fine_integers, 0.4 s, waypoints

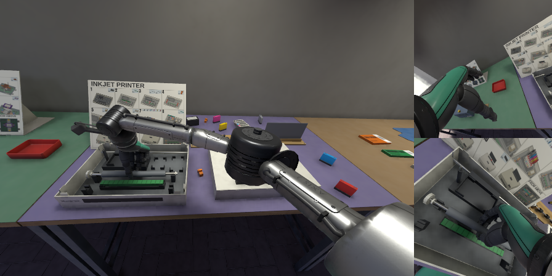R 581 76 43, -32 10 -94, 91 -26 -34, 14, tips 15 33 124, 25 61 126, 6 62 125, -10 43 56, -22 42 51. L 532 395 374, 34 1 -94, -94 -1 -34, 96, tips 15 12 123, 21 -106 124, 4 -106 125, -13 -107 122, -28 -104 102. Base. Camera 169 -30 440, 78 -30 -56, -32 -94 6
58136,7560,4324,-22768,-17112,2849,1380,1533,3269,12423,2453,6112,12579,554,6186,12496,-1000,4309,5586,-2199,4200,5076,53190,39505,37390,-20440,20168,-3506,9600,1508,1201,12308,2107,-10569,12422,398,-10624,12529,-1252,-10687,12156,-2814,-10441,10219,0,0,0

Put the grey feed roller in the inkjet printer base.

58117,7614,3734,-22771,-17120,2846,0,1632,4257,12126,2349,5492,12375,553,5764,12291,-1012,4332,5577,-2161,4201,5067,53166,39500,37405,-20438,20168,-3508,9600,1508,1201,12308,2107,-10569,12422,399,-10624,12529,-1252,-10687,12156,-2814,-10441,10220,-6,3,0
